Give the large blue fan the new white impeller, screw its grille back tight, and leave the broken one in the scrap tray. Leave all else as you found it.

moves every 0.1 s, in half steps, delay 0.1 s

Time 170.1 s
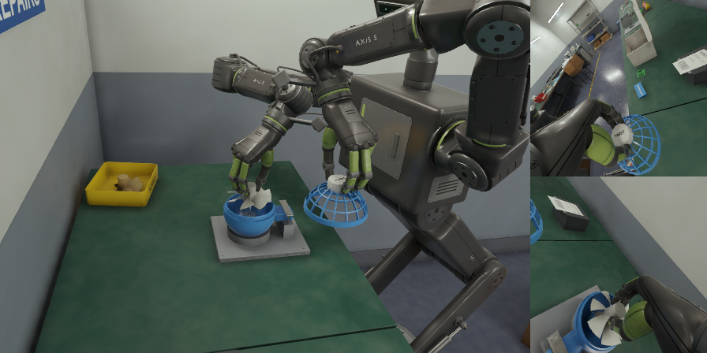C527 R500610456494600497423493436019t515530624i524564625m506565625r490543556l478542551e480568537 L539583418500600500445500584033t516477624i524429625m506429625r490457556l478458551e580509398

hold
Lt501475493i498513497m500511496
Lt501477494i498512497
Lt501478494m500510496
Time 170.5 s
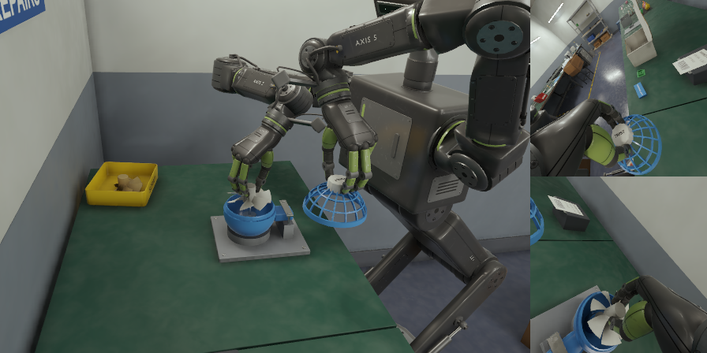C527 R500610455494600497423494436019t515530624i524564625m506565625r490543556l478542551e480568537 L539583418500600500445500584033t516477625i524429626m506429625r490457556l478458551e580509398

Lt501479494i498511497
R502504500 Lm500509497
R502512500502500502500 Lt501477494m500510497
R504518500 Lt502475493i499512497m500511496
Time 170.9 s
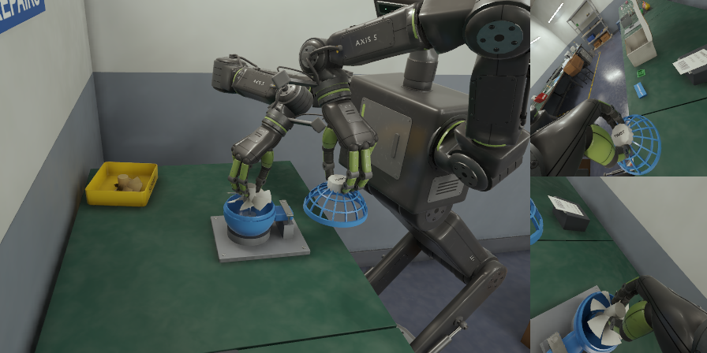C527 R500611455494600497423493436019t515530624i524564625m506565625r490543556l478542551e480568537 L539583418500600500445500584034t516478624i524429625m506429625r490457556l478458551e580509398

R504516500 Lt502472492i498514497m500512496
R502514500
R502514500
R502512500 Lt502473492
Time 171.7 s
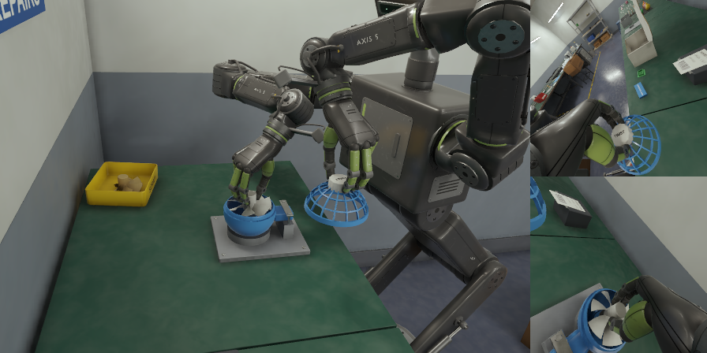C527 R500616455492600497423492436019t515530624i524563625m506565625r490543556l478542551e479571536 L539583419500600500445500584033t516477625i524429626m506429625r490457556l478458551e580509398

R498530502t502528489i497486495m500486494 Lt501478494i498511497m500510497
R498526502t503527490m500487495
R498524502i498488496
Ri498488496
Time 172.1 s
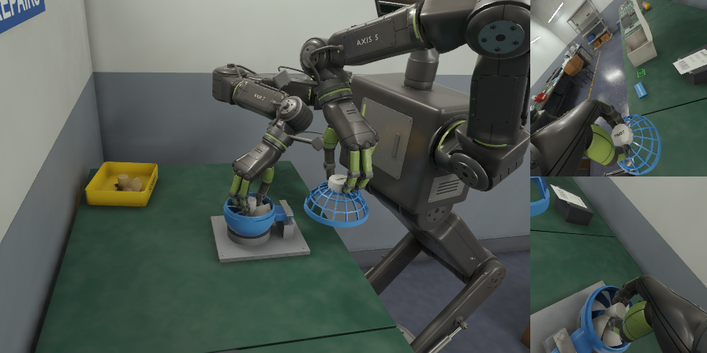C527 R500620455492600498423493436019t515529624i523563625m506564624r490543556l478542551e479574536 L539583418500600500445500584034t515477625i524429625m506429625r490457556l478458551e580509398

Lt502477493
hold
hold
R498512502t503526490 Lt502475493i499513497m500512496
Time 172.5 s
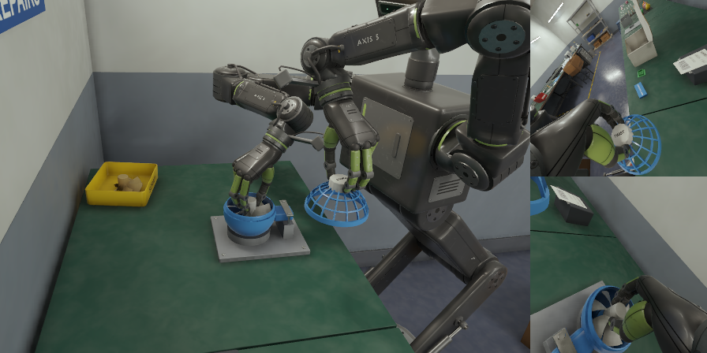C527 R500620455492600497423492436019t515529624i524563625m506564624r490543556l478542551e479574536 L539583419500600500445500584033t515477624i524429625m506429625r490457556l478458551e580509398

R498504502 Lt502474492
R498500502e500492502 Lt502473492i498514497
R498496502
Rt502525491i498489496m499489495 Lt502474493i498513497
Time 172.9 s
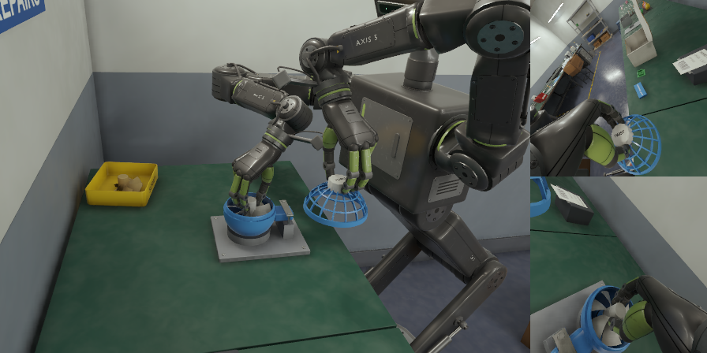C527 R500619455493600498424494436019t516529624i524563625m506564625r490543556l478542551e479573535 L539583418500600500445500584033t515477624i524429625m506429625r490457556l478458551e580508398

Rt502524492i498489497m499489496
R498502502t502523492i498490497 Lt502475493
R498506502t501517495i499492498m500492497 Lt502476493i498512497m500511496
R498502502t500506498i500497499m500498499 Lt502477493
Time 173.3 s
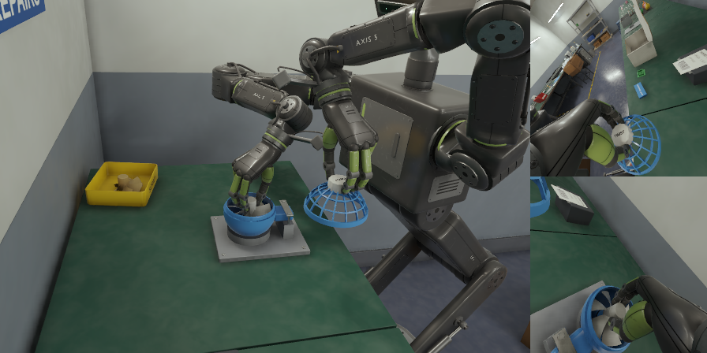C527 R500619455493600498424493436019t516529624i524563625m505564625r490543556l478542551e479573536 L539583418500600500445500584033t515477625i524429626m506429625r490457556l478458551e580508398

R498500502t500499500i500501500m500501500 Lt502478494i498511497m500510496
Rt500497500i500503500m500503500
Rt500496500i500505500m500505500 Lt502477493i499512497
Rt500494500i500508500m501508500r500498503l500499504 Lt502475492i499513497m500512496
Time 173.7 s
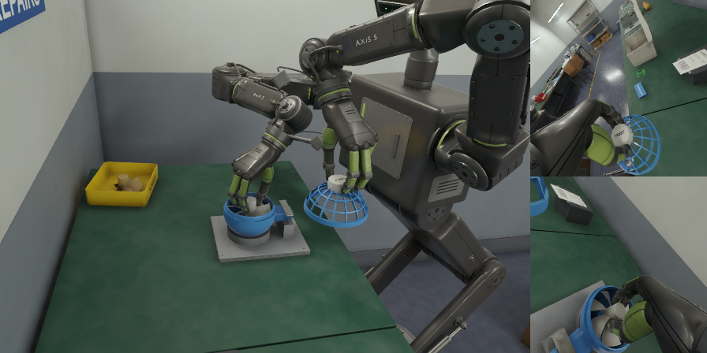C527 R500620455493600498423494436025t516526624i524565625m505566625r490543556l478542551e479573536 L539583418500600500445500584034t515477625i524429625m506429625r490457556l478458551e580508398

Rt499494500m501505500r500499503l500499503 Lt502473492
Rt499494500r500498506l501498506 Lt502472491i498514496m500513495
Rt499499500l500499503 Lt502471491i498515496
R502494500m500500501 Lt502472491i498514496
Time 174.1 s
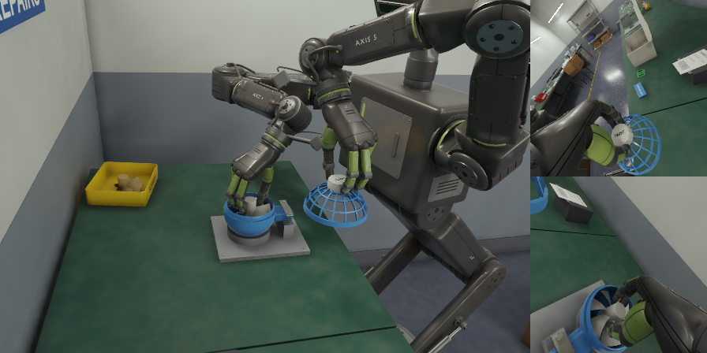C527 R500620455493600499423494436037t515520624i524572625m506572625r490541561l478540555e479573536 L539583418500600500445500584033t515477624i524429625m506429625r490457556l478458551e580508398

R502482500r500500502l500500502 Li498514497m500513496
R502466500t500494501i499509501m500507501r500500502
R502438500t500489501i499513501m500512500r500500502
R500414500500500498500i500511500r500500502l501500502 Lt503473492
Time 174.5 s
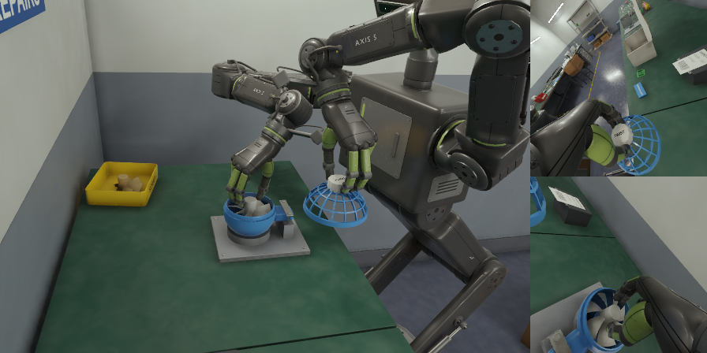C527 R500615455493600499423494436043t515518624i524576626m506575626r490541564l478540558e479571536 L539583418500600500445500584033t515477624i524429626m507429625r490457556l478458551e580508398

R494400502e508442508 Lt503475493i498513497m499512496
R488396504500500496500e512440512 Lt503476493
R478398506r500499501 Lt503477494i498512497
R466406507500500498500 Lm500511497
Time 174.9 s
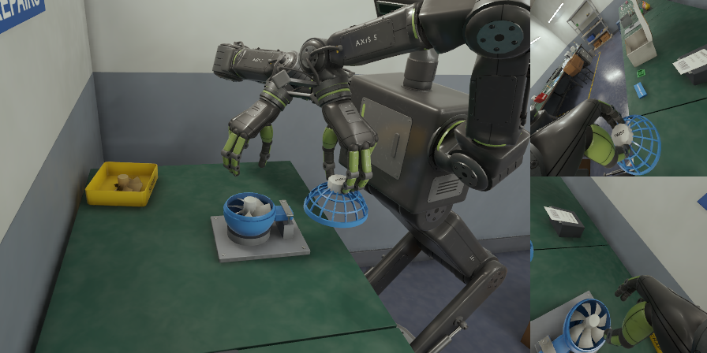C527 R497594456495600499423495436060t515510625i524585625m506584625r490541565l479539559e481560537 L539583418500600500445500584033t515477624i524429626m506429625r490457556l478458551e580508398

R448420511500500498500 Lt502478494
R430436513500500498500 Li498511497m500510497
R414460516500500498500
R404482518 L500498502
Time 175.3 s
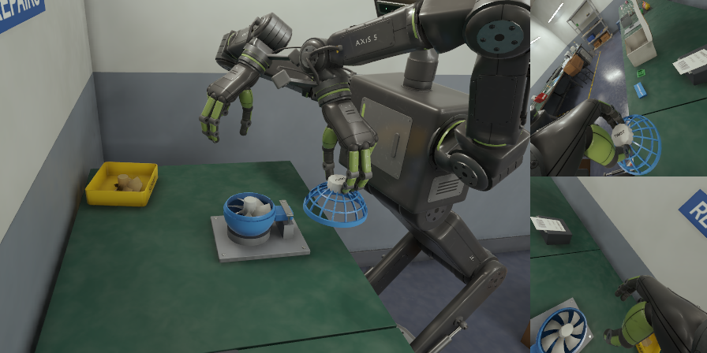C527 R484578458496600499423497436060t515509625i524585625m506584625r490540566l479539559e483555543 L539583418500600500445500584034t516477624i524429625m506429625r490457556l478458551e580508398

R402496520500500498500 L490502512t502475493i499513497m500511496
R402498520 L478506524t502474492m500512496
R402500520e502508512 L457512543t502473492i498514497
R404498518500500500500 L439518561
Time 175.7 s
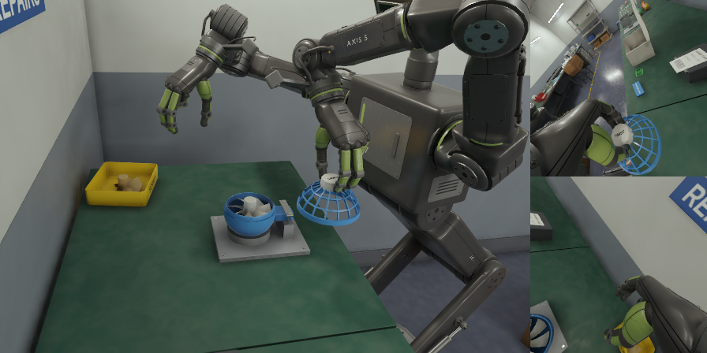C527 R462577462498600500423498436060t515509625i524585625m506584625r490540566l479539559e483559548 L535584422500600500445500583033t516477624i524429625m506429625r490457556l478458551e577509400

R406498520500500498500 L429522571t502474492
R412498516 L425522570500502502500e419536556
R436498511 L425524570t502475493i499513497e413560540
R462498505 L427524568e411576534
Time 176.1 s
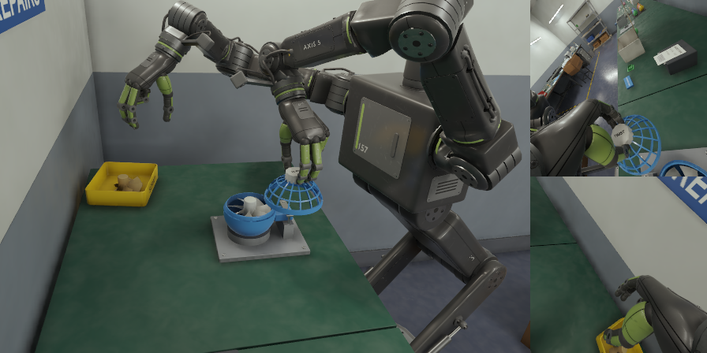C527 R442577466500600500423500436060t515510625i524585625m506584625r490540566l479539559e483560547 L518589437500600500445500584033t516477624i524429626m506429625r490457556l478458551e560514412

R484496502 L429528569e419580542
R498496500500502500500 L433530567t501476493i498512497m500511496e429580551
L447534553e445572545
L463536535t501477494e463558533
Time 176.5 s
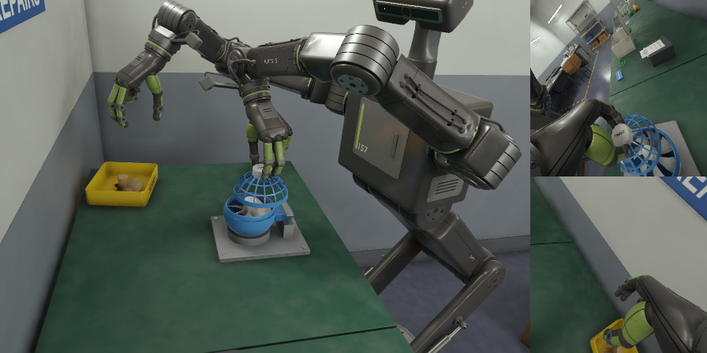C527 R438577466500600500423500437060t515509625i524585625m506584625r490540566l479539559e482560546 L503596452501600500445500584033t515477624i524429626m506429625r490457556l478458551e543531422

L482532516t502477494e480534520
L496526502e492514510
L502520498e498504504
L504516498e498504504
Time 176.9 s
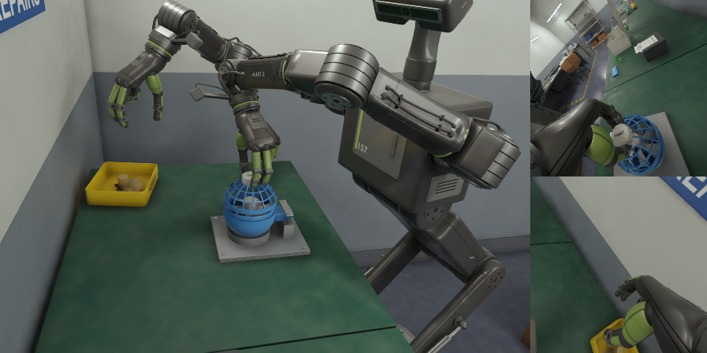C527 R438577466500600500423500437060t515509625i524585625m506584625r490540566l479539559e482560546 L499603455500600500445500584033t515478624i524429625m506429625r490457556l478458551e538539427

L504512498e498502504
L504510500e498504504
Le498504504
L504502502
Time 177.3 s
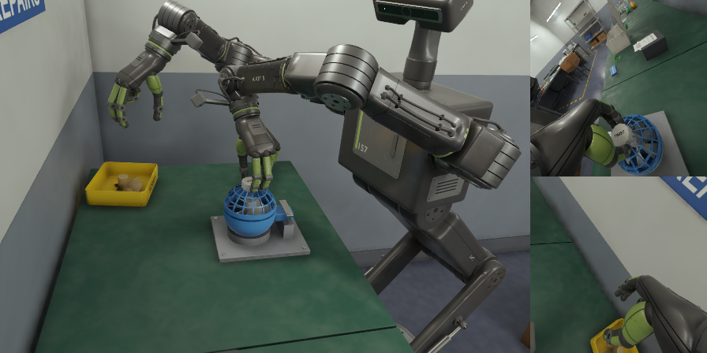C527 R438577466500600500423500437060t515509625i524585625m506584625r490540566l479539559e482560546 L499606455500600500445500584033t516477625i524429625m506429625r490457556l478458551e537539427

Lt502475493
hold
hold
Li498513497
R504496498 Lt502474493
Lt502474492m500512496
hold
R502496498
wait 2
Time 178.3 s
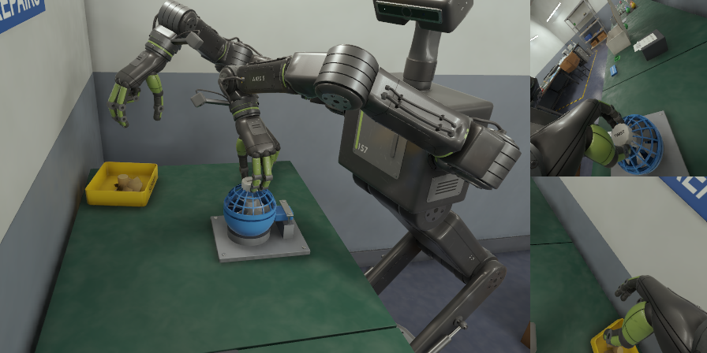C527 R438577466500600500423500437060t515509625i524585625m506584625r490540566l479539559e482560546 L499606455500600500445500584033t516477624i524429625m506429625r490457556l478458551e537539427

L504502500502528500500e494512484
L504502500502558500500e493522464
L504502500500582500500e495526452
L504502500500598500500
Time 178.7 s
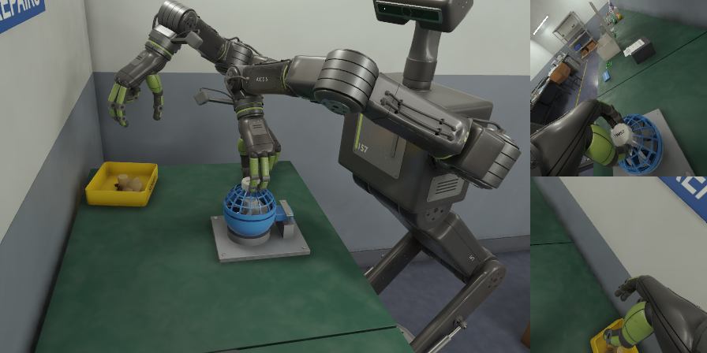C527 R438577466500600500423500437060t515509625i524585625m506584625r490540566l479539559e482560546 L499606455500600500464500593033t516477624i524429625m506429625r490457556l478458551e537541423

L504502500500606500500e511502440
L504502500502608500500e513508428
L502502500502608500500
L502502500500610500500
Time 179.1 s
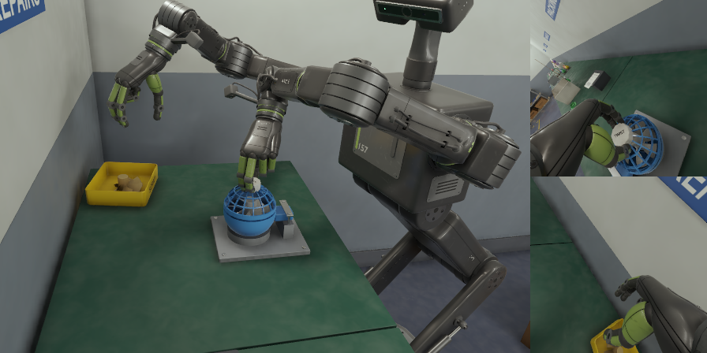C527 R438577466500600500423500437060t515509625i524585625m506584625r490540566l479539559e482560546 L499606455500600500537500593033t516477624i524429625m506429625r490457556l478458551e539543411

L502500500500610502500
L502500500500610500500e544518407
L502500500500608500500
L504500500502608502500e550536413
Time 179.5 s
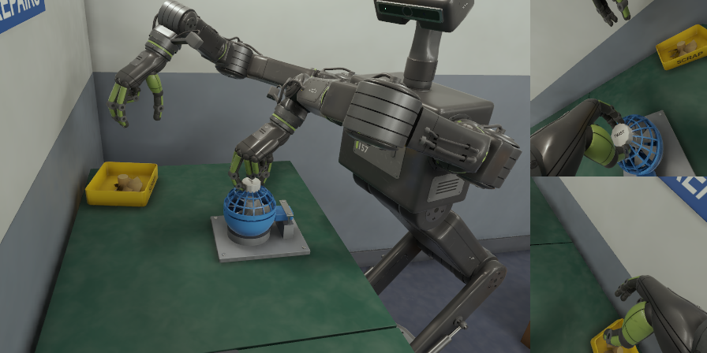C527 R438577466500600500423500437060t515509625i524585625m506584625r490540566l479539559e482560546 L499606455500600500593500537033t516477624i524429625m506429625r490457556l478458551e546544392

L504500500502600502500
L502500500500594500500
L502498500500588500500
L502498500502586502500
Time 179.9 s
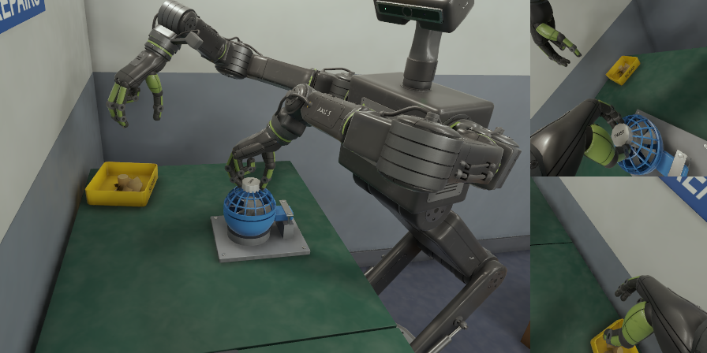C527 R438577466500600500423500437060t515509625i524585625m506584625r490540566l479539559e482560546 L499606455500600500593500464033t516477624i524429625m506429625r490457556l478458551e555552377

L502498500502584502500
L502498502500586502500e480582502
L502498502500588502500e464594521
L502498500500594500500
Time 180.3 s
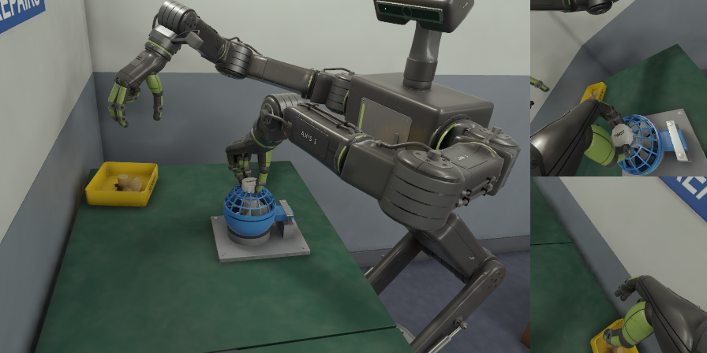C527 R438577466500600500423500437060t515509625i524585625m506584625r490540566l479539559e482560546 L499607454500600500553500415033t516477624i524429625m506429625r490457556l478458551e555565374

L502498500498602502500
L502498500500596502500t501475493m500511497e451512557
L502498500500580502500t500476493i499512497m500510497
R504498500 L504498500500552500500t500488498i499506499m500505499
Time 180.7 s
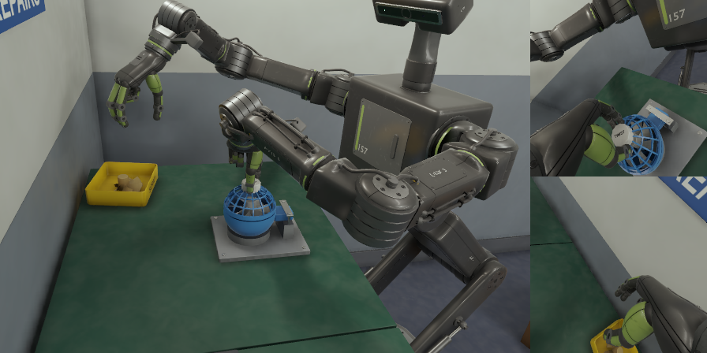C527 R438577466500600500423500437060t515509625i524585625m506584625r490540566l479539559e482560546 L499607454500600501485501401033t516477624i524429626m506429625r490457556l478458551e546575383

L504498500498522500500t500501500i499500500m500500499e486494520
Lt500502500i500497500m500498500
Lt500504500i500495500m500495500
Lt500506499i500493499m500492500r500501502l500501502
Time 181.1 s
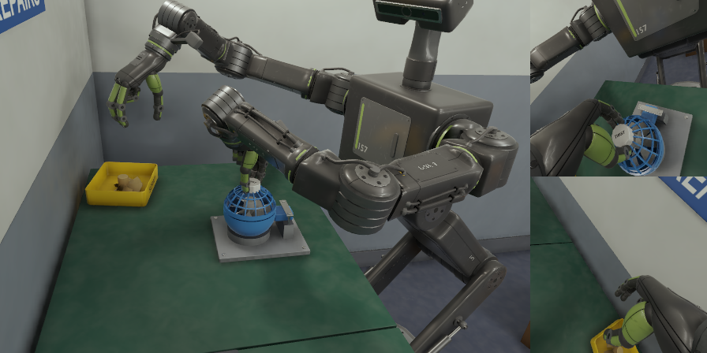C527 R438577466500600500423500437060t515509625i524585625m506584625r490540566l479539559e482560546 L499607455500600500463500407037t516480625i524428626m506428625r490457556l478458551e542574388

Li500495500m500494500r500501504l501502503
Lt499503500i500498500m500498500r500503505l501502506
Lt499500500r500501506l500501503
Ll500500502
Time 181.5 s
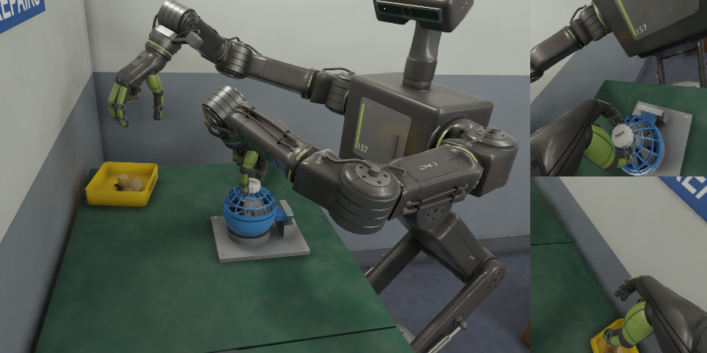C527 R438577466500600500423500437060t515509625i524585625m506584625r490540566l479539559e482560546 L499607455500600500463500407049t516486624i524422625m506421625r490459560l479460554e542574388

Lr500499503l500500502
Lr500500502
Lr500500502
Ll500500502
L502498500500484500500r500500501
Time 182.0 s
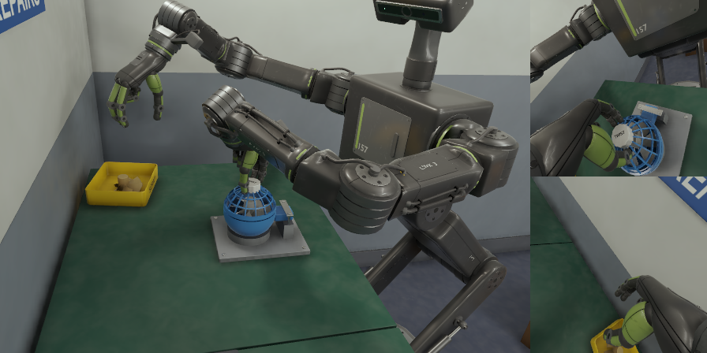C527 R438577466500600500423500437060t515509625i524585625m506584625r490540566l479539559e482560546 L499607455500600500463500407048t515485624i524422625m506422625r490460565l478460558e542574388

L502498500500458500500
L504498498500430500500l501501501e539492449
L504498498500408500500
L504496498502400502500
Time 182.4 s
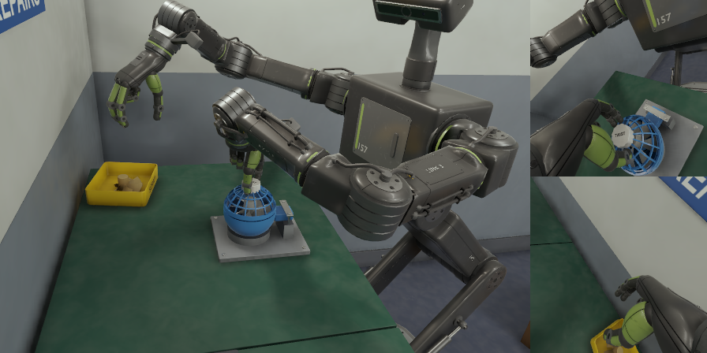C527 R438577466500600500423500437060t515509625i524585625m506584625r490540566l479539559e482560546 L499607455500600499491499400048t515485624i524422625m506422625r490460566l478461559e547573382

L504496500502408502500e543444463
L502498502502414500500
L502498502502416498500
L504498502502416498500e504462504
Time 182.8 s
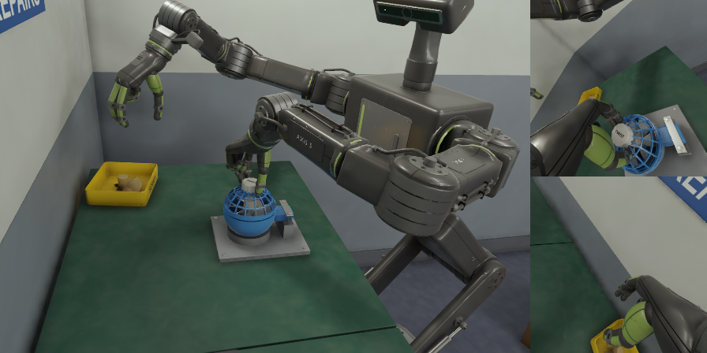C527 R438577466500600500423500437060t515509625i524585625m506584625r490540566l479539559e482560546 L499607454499600499558500418048t515485624i524422625m506422625r490460566l479461560e556563373

L502498500500414500500e488480516
L502498500500410500500
L502498500500404500500
L502496500500398500500
